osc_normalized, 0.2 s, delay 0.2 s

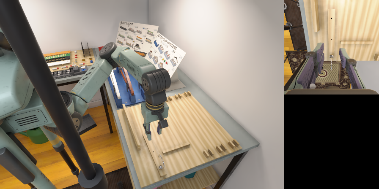R 554 -162 162, 0 0 -100, 100 -5 0, 36. Base. Camera 376 -520 681, 27 73 -63, 93 -37 -3

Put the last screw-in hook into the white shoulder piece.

[-0.012, -0.174, -0.066, 0.000, 0.000, 0.000, 0.40, 0.000, 0.000, 0.000]
